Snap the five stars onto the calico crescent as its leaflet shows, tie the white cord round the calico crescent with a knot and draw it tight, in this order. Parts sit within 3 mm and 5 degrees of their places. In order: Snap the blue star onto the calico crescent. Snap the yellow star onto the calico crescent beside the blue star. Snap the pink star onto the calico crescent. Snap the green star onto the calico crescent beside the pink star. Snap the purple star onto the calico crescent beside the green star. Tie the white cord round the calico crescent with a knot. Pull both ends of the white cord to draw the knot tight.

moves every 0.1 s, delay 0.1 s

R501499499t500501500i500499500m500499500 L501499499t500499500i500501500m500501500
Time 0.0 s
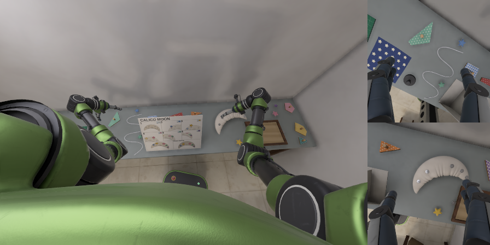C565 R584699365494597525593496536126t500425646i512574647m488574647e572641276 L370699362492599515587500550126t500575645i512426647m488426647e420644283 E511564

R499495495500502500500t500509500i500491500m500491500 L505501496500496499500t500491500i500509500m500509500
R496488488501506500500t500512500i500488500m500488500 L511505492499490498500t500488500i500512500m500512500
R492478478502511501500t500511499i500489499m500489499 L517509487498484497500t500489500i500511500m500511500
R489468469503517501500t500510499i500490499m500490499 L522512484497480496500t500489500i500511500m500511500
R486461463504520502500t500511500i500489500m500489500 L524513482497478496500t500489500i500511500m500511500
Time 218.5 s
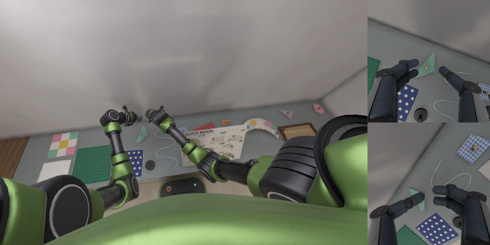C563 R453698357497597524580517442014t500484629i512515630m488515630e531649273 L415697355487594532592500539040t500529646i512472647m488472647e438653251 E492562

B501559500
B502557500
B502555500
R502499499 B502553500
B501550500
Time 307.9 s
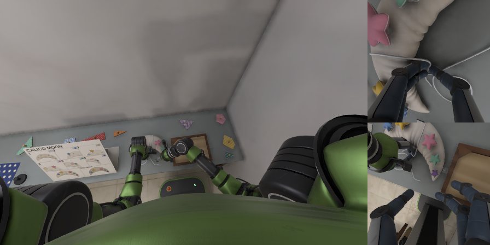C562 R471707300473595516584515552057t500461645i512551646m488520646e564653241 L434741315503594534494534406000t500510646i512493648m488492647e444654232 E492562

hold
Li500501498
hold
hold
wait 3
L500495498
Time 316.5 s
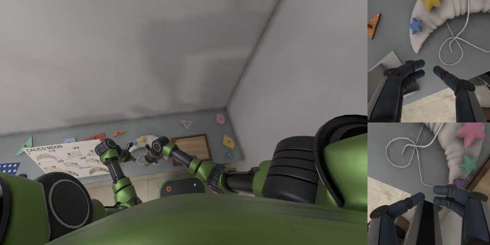C562 R450726298494600504578502562015t500484629i512516630m488515630e540653260 L409721303489597523584522450016t500518645i512484646m488485647e449653228 E492562

R483522498498497495500
R485519498498497496500
R490512499
R495506499499499499500
hold
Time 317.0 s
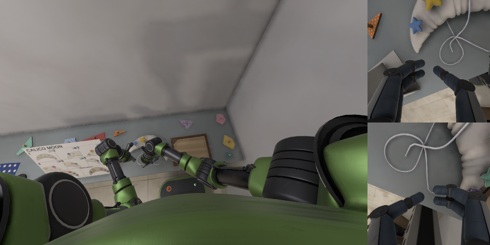C562 R444734297500600500576500566015t500483630i512516631m488515631e528649267 L409721303488597523584522450016t500518645i512484646m488485647e449653228 E492562

R501500499
hold
hold
hold
R511497501501502503500 L502503498499493498500t500512499i500485499m500485499
R521494503502503506500 L503507497499486497500t500517487i500484484m500483484
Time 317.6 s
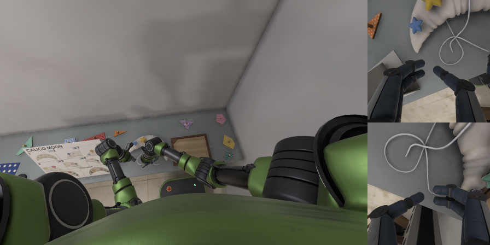C562 R444735297500600500575500566015t500483630i512516631m488515631e527649267 L409721303488597523584522450017t500518645i512483646m488485646e449653228 E492562

R533491504503505510500 L505510496498481496500t500513484
R539488505504506512500 L506510495498478496500t500505487i500495488m500494488
R543487505505507513500 L507511495497477495500t500495494i500505496m500504496
R543487505505507513500 L506511495497477495500t500491498i500512499m500513499
R538488505504507511500 L506512495497477495500t500487500i500512500
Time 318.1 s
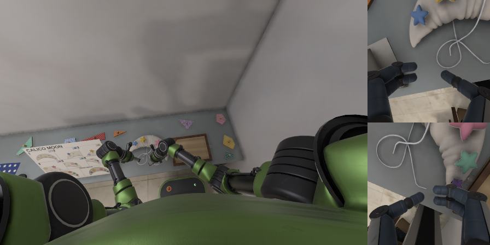C562 R457731299486599505580508560015t500483630i512516631m488515631e543653259 L410725301488598516595516475038t500529630i512473631m488473631e450653227 E492562

R532490504503506509500 L505511495498477495500t500497499i500502499m500502499
R520494503502504506500 L505512495498477495500t500490495i500506497m500506497
R511497501 L505511495498477495500t500498499i500501499m500501499
L505511495497477496500t500492497i500507498m500507498
L505512495497477496500t500500503i500501502m500501502
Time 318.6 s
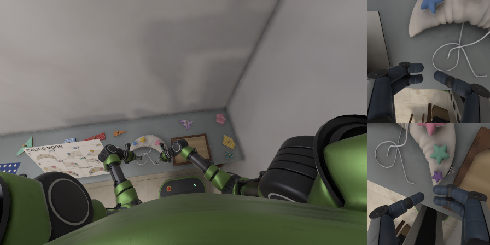C562 R467728301476597509582515555015t500483630i512516631m488515631e555654249 L412730300491599509599508506017t500518627i512483629m488483629e450653227 E492562

L505512495498477496500t500498500i500502500m500502500
L505512495498477495500t500493497i500506498m500506498
L506511494498477495500t500501501i500499501m500499501
L505511494498478495500
L505511495498479496500
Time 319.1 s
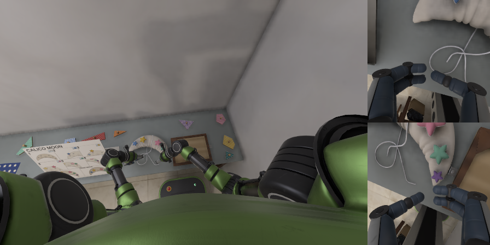C562 R467728301476597510582515555015t500483630i512516631m488515631e556654249 L414735298496600503593503538009t500514627i512487629m488487629e452653225 E492562

L504510496498480496500
L503507497498486497500
L502503498
hold
hold
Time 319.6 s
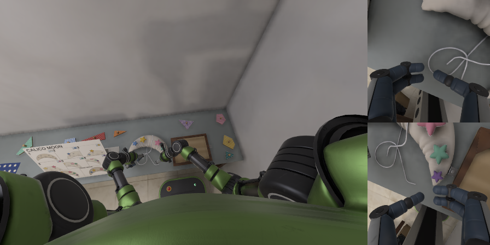C562 R467728301476597510582514555015t500483630i512516631m488515631e556654249 L416738296500600500583500556015t500517629i512484631m488484631e453653225 E492562

hold
L500508500501498500500
L499517500501497500500
L498523500500497500500
L498523500500498501500
L499521500
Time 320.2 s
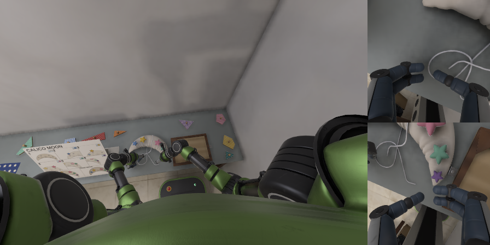C562 R467728301476597510582515555015t500483630i512516631m488515631e556654249 L415743297500600500581500559015t500517629i512484631m488484631e452653226 E492562

L500518500
L501512500
hold
Lt500502503
Lt500502502i500501500m500501500
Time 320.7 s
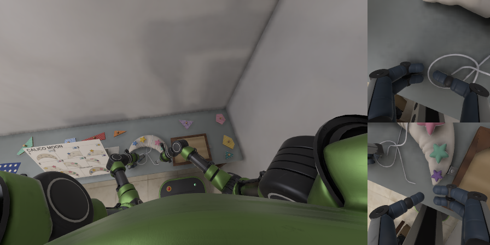C562 R466728301476597510582515555015t500483630i512516631m488515631e555654250 L414747298499600501581500559014t500515627i512484630m488484630e450653228 E492562

Lt500499501i500502500m500502500
L500508498t500498500i500503499m500503499
Lt500493498i500507498m500507498
Lt500488494i500511496m500511496
Lt500487492i500512495m500512495
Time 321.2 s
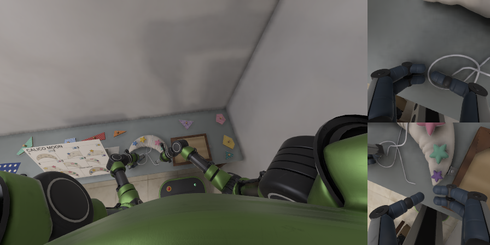C562 R466728301476597510582515555015t500483630i512516631m488515631e555654249 L415748297499600500581500559005t500511625i512488627m488489627e450653228 E492562

Lt500489494i500510497m500510497
Lt500492497i500507499m500507499
Li500507499m500507499
Lt500493497i500508499m500508499
Lt500492496i500508498m500509498
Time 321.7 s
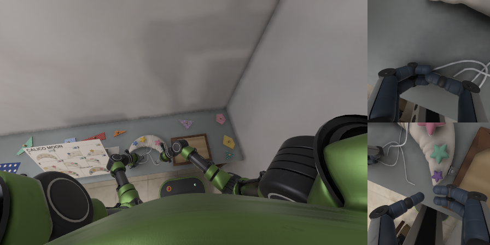C562 R467728301476597510582514555015t500483630i512516631m488515631e555654249 L415748297499600500580501559000t500503622i512496625m488496625e450653228 E492562

Li500509497
Lt500491495m500509497
Lt500490494i500509496
Lm500510496
Li500509496
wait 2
L502499499
L502493499
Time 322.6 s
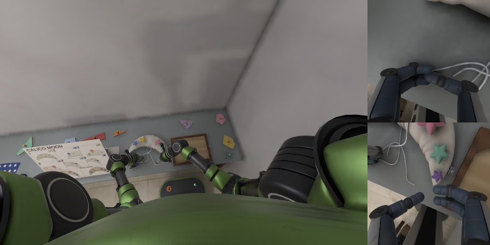C562 R467728301476597510582514555015t500483630i512516631m488515631e556654249 L415748297499600500581500559000t500502623i512497626m488497626e450653228 E492562

L503486500t500490493i500510496m500510496
L502481501t500489492i500510495m500510495
L503479502500501500500
L504480502t500488491i500510494m500510494
L504485502
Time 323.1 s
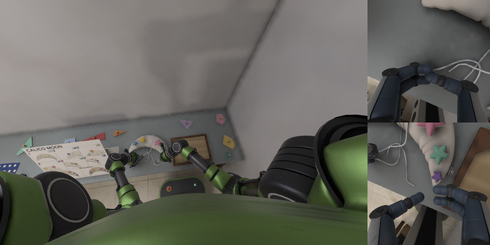C562 R467728301476597510582515555015t500483630i512516631m488515631e556654249 L416743297499600500581500559000t500502625i512498628m488498628e452653226 E492562

L503492501500501500500m500511494
hold
hold
Lt500487491
Li500511494
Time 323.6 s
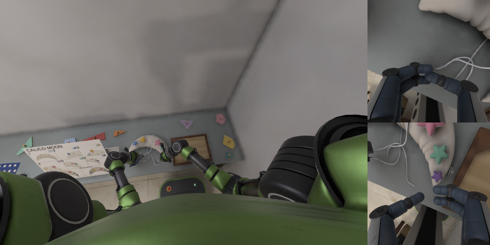C562 R467728301476597510582515555015t500483630i512516631m488515631e556654249 L417740298500600500581501558000t500502625i512498628m488499628e453653225 E492562

L501496501
L503489505500501500500m500511493
L506482509500503500500t500487490m500512493
L508477512500504500500
L511475514500504500500
L512476516500504499500i500512492m500512492
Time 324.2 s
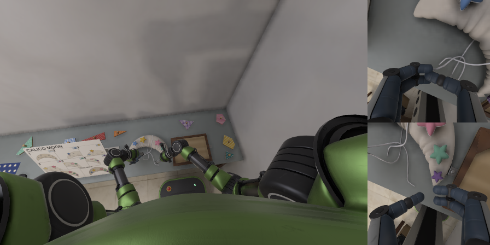C562 R467728301476597510582514555015t500483630i512516631m488515631e556654249 L418734301499600500583501556000t500502626i512499629m488499629e452653224 E492562

L515479519500504499500
L516483521501504499500
L517486521501504500500
L516489520500503500500
L512492515500503500500
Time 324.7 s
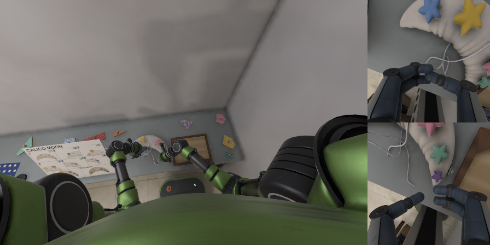C562 R467728301476597510582514555015t500483630i512516631m488515631e556654249 L424727309500600500586500551000t500502626i512499628m488499629e449653225 E492562

L507495509
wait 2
L501499499
hold
L501500500
L505500506500499500500
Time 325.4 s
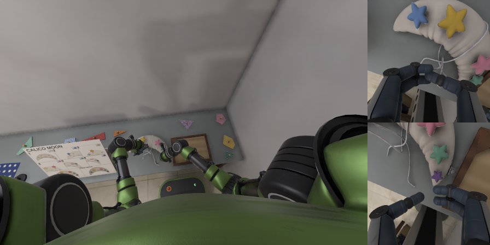C562 R467728301476597510582515555015t500483630i512516631m488515631e556654249 L427725312500600500587500549000t500502626i512499628m488499629e448653227 E492562

L508500514500498500500
L512499521500497500500
L514500525501497500500
L515501526501497500500
L514502526
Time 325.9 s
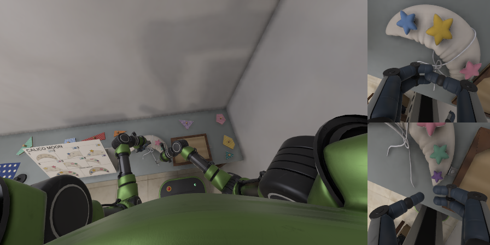C562 R467728301476597510582514555015t500483630i512516631m488515631e556654249 L430725319500600500586500552000t500502626i512499628m488499629e446654230 E492562

L512503523500498500500
L511503520
L507502513
hold
hold
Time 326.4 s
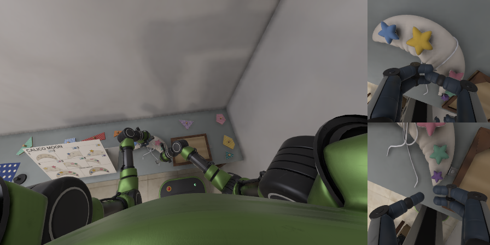C562 R467728301476597510582514555015t500483630i512516631m488515631e556654249 L434727327500600499585501553000t500502626i512499628m488499629e443654237 E492562

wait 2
Lt500518512i500499505m500499505
Li500483509m500493507
Lt500518511i500482509m500492507
Lt500514509i500481508m500491507
Lt500512507i500480506m500493506
